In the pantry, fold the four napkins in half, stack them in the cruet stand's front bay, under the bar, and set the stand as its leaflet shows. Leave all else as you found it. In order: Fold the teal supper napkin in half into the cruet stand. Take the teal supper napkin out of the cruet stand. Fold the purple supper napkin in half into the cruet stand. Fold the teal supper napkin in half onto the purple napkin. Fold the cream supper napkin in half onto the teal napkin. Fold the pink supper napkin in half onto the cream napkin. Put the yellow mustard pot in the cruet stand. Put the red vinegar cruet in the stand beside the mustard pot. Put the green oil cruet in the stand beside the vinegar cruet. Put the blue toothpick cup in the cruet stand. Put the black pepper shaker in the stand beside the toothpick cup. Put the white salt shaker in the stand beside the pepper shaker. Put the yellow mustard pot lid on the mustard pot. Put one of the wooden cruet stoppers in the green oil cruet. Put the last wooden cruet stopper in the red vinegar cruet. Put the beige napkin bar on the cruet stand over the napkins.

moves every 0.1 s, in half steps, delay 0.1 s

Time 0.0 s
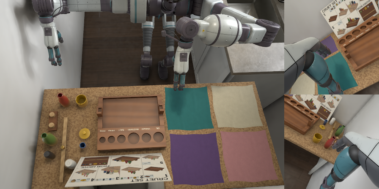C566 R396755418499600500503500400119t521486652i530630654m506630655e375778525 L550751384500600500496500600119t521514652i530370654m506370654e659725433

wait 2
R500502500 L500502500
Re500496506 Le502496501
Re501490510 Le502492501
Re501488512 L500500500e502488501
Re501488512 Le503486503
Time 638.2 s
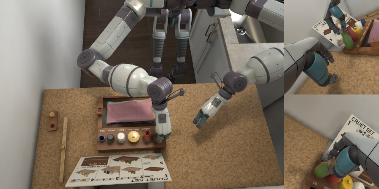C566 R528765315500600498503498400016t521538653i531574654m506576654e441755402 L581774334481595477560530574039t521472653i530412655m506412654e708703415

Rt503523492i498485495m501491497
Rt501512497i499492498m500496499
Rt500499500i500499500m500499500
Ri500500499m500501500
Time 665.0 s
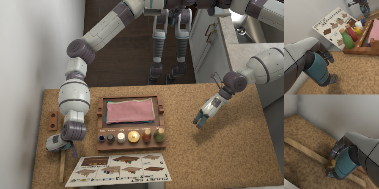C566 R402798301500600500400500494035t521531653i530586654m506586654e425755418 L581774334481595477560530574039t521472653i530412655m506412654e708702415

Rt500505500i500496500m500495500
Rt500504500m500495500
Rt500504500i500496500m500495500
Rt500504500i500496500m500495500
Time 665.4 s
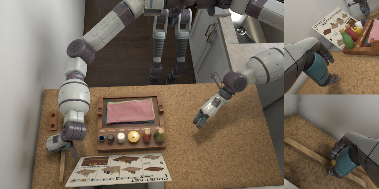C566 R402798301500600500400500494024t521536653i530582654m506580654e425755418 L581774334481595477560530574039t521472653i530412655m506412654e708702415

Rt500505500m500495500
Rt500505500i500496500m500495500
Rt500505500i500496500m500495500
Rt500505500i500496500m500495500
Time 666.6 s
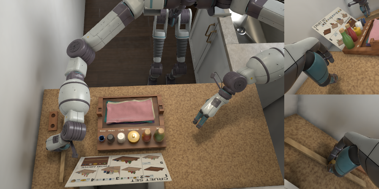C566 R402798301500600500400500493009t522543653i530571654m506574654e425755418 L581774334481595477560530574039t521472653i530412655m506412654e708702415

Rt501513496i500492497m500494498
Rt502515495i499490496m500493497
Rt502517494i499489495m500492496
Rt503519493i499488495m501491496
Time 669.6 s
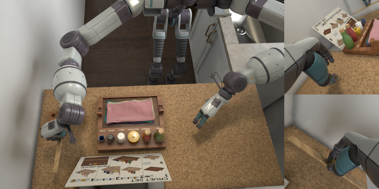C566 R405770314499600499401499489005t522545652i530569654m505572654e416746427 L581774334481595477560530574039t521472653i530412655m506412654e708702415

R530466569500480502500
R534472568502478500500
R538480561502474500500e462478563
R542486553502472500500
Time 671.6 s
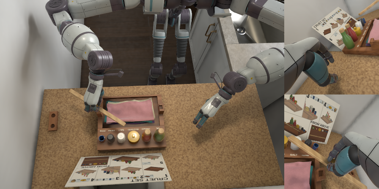C566 R451761346497600494461493408005t522545652i530569654m505572654e397731466 L581774334481595477560530574039t521472653i530412655m506412654e708702415

R544504512498470499500
R544504510498470499500
R546506509498470499500
R550508508498470499500
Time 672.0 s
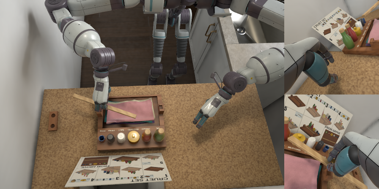C566 R461762348498600492482492402005t522545652i530569653m505572653e397730468 L581774334481595477560530574039t521472653i530412655m506412654e708702415

R556508509498468499500
R562510509498468499500
R568514508498472500500
R574516506498478500500
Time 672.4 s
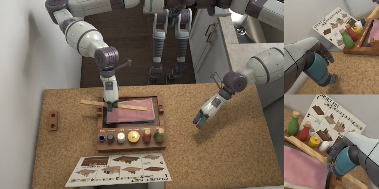C566 R474765350500600490504490401005t522545652i530569653m505572653e397732466 L581774334481595477560530574039t521472653i530412655m506412654e708702415

R575522504500482498500
R571526503500486498500e514532459
R556530502e511526468
R542530502500496500500
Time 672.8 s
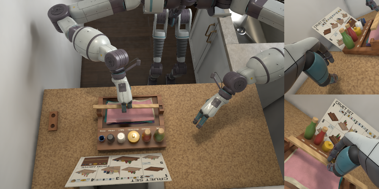C566 R488770350501599490514490402005t522545652i530569653m505572653e400739458 L581775334481595477560530574039t521472653i530412655m506412654e708703415

R523526502
R513522503
hold
R502502500
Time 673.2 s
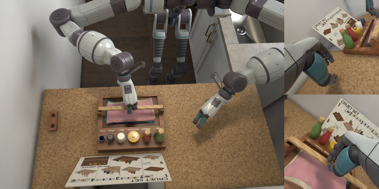C566 R492774350501599490515490402005t522545652i530569653m505572653e401742456 L581774334481595477560530574039t521472653i530412655m506412654e708702415

hold
hold
R496502501501500498500
R495506503
R495506503501500498500
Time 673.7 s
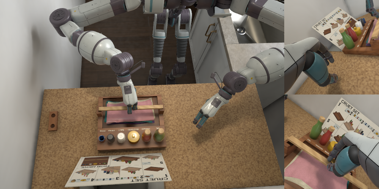C566 R491775351502600491515491402005t522545652i530569653m505572653e401741457 L581774334481595477560530574039t521472653i530412655m506412654e708703415

R498506500
R498504500502500500500
R500502500
hold
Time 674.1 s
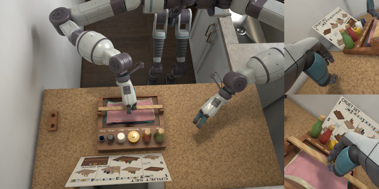C566 R491776351503600492515491401005t522545652i530569653m505572653e401741457 L581774334481595477560530574039t521472653i530412655m506412654e708703415

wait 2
R500500500t501520493m501488494
R500502500500498500500
R500504500
R500504500
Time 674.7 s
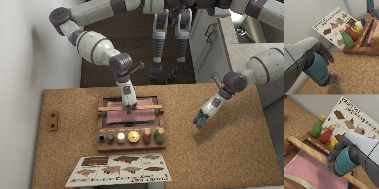C566 R491777351503600492516492402005t522545652i530569653m505572653e401741457 L581774334481595477560530574039t521472653i530412655m506412654e708703415

R500504500
R500504500
R500504500
R500504500
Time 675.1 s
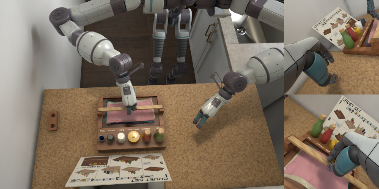C566 R491778351503600492516492402005t522545652i530569653m505572653e401742458 L581774334481595477560530574039t521472653i530412655m506412654e708703415

R500506500
R500506500
R500506500
R500506500
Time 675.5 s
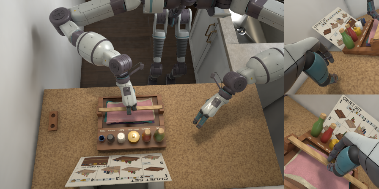C566 R491779351503600492515492402005t522545652i530569653m505572653e401742458 L581774334481595477560530574039t521472653i530412655m506412654e708703415

R500506500
R500504500
R500504500
R502504500
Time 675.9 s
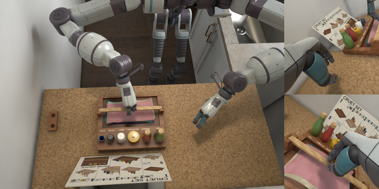C566 R491780351503600492515491402005t522545652i530569653m505572653e401742458 L581774334481595477560530574039t521472653i530412655m506412654e708702415

R502506501
R500504502
R500500500
hold
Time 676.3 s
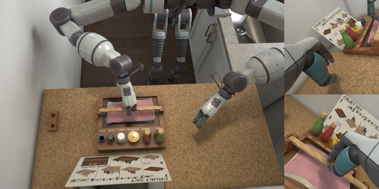C566 R491780351503600492516491402005t522545652i530569653m505572653e401742458 L581774334481595477560530574039t521472653i530412655m506412654e708703415

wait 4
Rt500516495i499492497m501491496
Rt500505499i500497499m500497499
Rt500499500i500501500m500501500
hold
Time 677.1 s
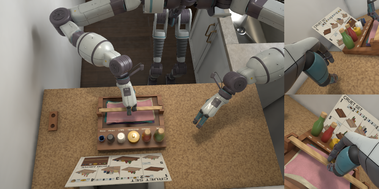C566 R491780351503600492516492402007t522544653i530570654m505572654e401742458 L581774334481595477560530574039t521472653i530412655m506412654e708702415

Rt500499500i500501500m500501500
hold
Rt500497500i500503500m500502500
Rt500493500i500510500m500507500
Rt500488500i499516500m501513500
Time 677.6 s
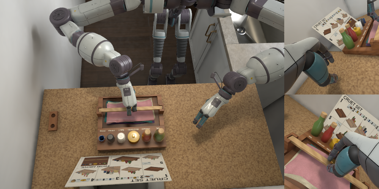C566 R491780351503600492516492402015t522540653i530574654m505576654e401742458 L581774334481595477560530574039t521472653i530412655m506412654e708703415

Rt500488500i499516500m501513500
Rt500490501i500511501m501510501
Ri500505501
Rm500502500
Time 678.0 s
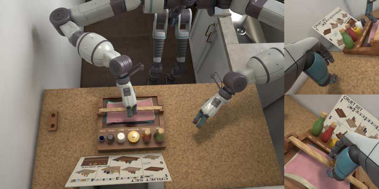C566 R491780351503600492516492402043t521527653i530590654m506590655e401742458 L581774334481595477560530574039t521472653i530412655m506412654e708703415

Rt500499500
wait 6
R500492500t500496500i500503500m500503500
R500482502t500493500i500506500m500507500
R500470502t500490500i500509500m500509500
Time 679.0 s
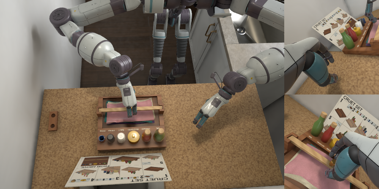C566 R491779351503600492516492402048t521524653i530592655m506592654e401742458 L581774334481595477560530574039t521472653i530412655m506412654e708703415

R498458500t500490500i500510500m500510500
R495442505
R489432515
R482432525498502500500
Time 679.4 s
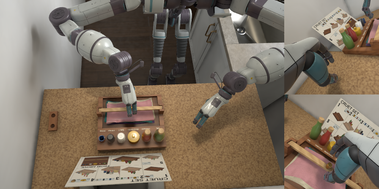C566 R490769352503600492515491402069t521514653i530603655m506603654e400739458 L581774334481595477560530574039t521472653i530412655m506412654e708703415

R473436534496504501500
R466444544496504499500
R460450547494506500500
R457460550492508500500
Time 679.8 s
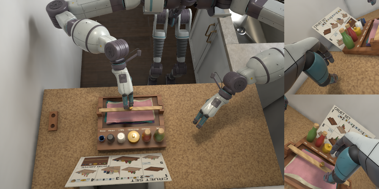C566 R484756359503599488513488402070t521513653i530603655m506603654e396728470 L581774334481595477560530574039t521472653i530412655m506412654e708703415

R456468553492508500500
R452474555489508499500
R455478557489508499500e504400629
R459486550491508498500e512422611
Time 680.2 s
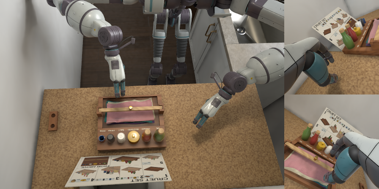C566 R475750370501598481507481402070t521513653i530603655m506603654e395708494 L581774334481595477560530574039t521472653i530412655m506412654e708703415

R467492539493508498500
R475498525496506499500
R483500515496502501500
R492502508498500500500
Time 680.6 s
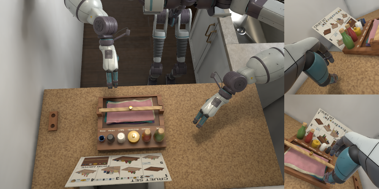C566 R469748378501597476502476403070t521513653i530603655m506603654e397699508 L581774334481595477560530574039t521472653i530412655m506412654e708703415

hold
R500500500
hold
hold
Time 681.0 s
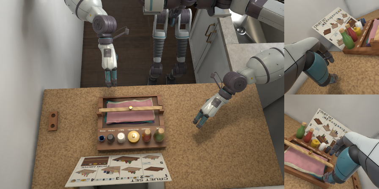C566 R468748378501597475502475403070t521513653i530603655m506603654e398698509 L581774334481595477560530574039t521472653i530412655m506412654e708703415

hold
hold
hold
hold
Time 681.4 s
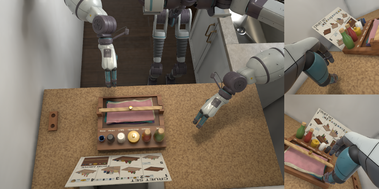C566 R468748378501597475502475403070t521513653i530603655m506603654e398698509 L581774334481595477560530574039t521472653i530412655m506412654e708703415

hold
hold
hold
hold
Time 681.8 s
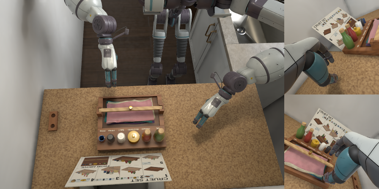C566 R468748378501597475502475403070t521513653i530603655m506603654e398698509 L581774334481595477560530574039t521472653i530412655m506412654e708703415

done
